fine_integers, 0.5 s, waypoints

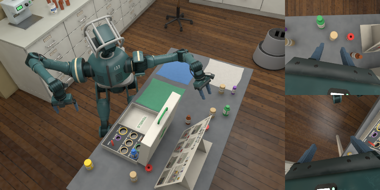R 406 -255 228, 0 0 -100, 0 100 0, 110. L 355 623 163, 39 31 -87, 62 -78 0, 53. Base. Camera 1366 211 1343, -67 0 -74, 8 99 -8
40585,-25484,22850,-1,31411,12,11000,35538,62338,16280,-27248,-9502,-7263,5338,0,0,0

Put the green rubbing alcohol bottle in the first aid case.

40573,-25482,22851,-3,31415,6,11000,40770,75656,11846,-25615,-12239,-6897,5338,-6,-1,-1
